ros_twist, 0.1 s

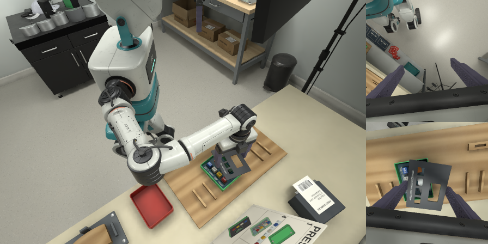R 476 -347 952, 0 0 -100, 92 40 0, 105. L 347 271 1195, 0 0 -100, 0 100 0, 128. Base. Camera 342 -722 1662, -7 62 -78, 100 5 -5

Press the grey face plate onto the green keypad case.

right_twist: {linear: {x: -0.090, y: -0.045, z: -0.049}, angular: {x: 0.00, y: 0.03, z: 0.72}}
right_gripper: {position: 0.095}
left_twist: {linear: {x: 0.000, y: 0.000, z: 0.000}, angular: {x: 0.00, y: 0.00, z: 0.00}}
left_gripper: {position: 0.128}
cmd_vel: {linear: {x: 0.000, y: 0.000}, angular: {z: 0.00}}
